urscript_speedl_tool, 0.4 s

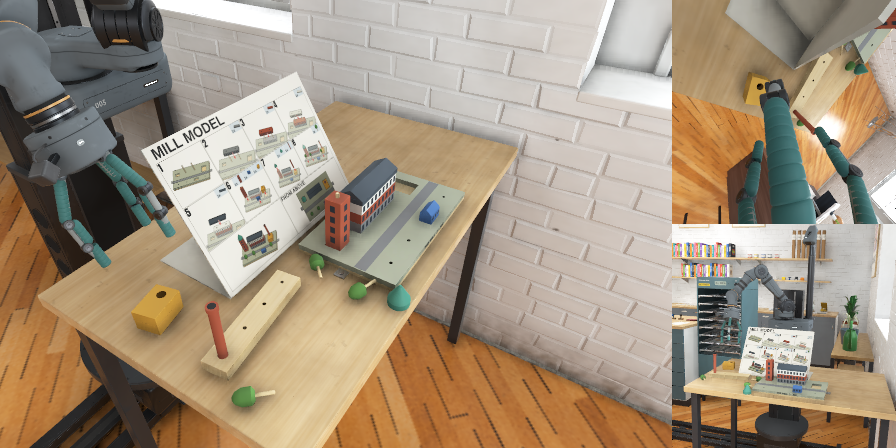R -305 472 574, 36 92 -12, 68 -17 71, 106. Base. Camera 650, 0 61 79, 100 0 0

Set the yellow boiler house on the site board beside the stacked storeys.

speedl(in_tool([0.060, -0.057, 0.176, 0.01, 0.03, 0.11]), a=5)
rq_move(44)
set_base([0.000, 0.000, 0.000])
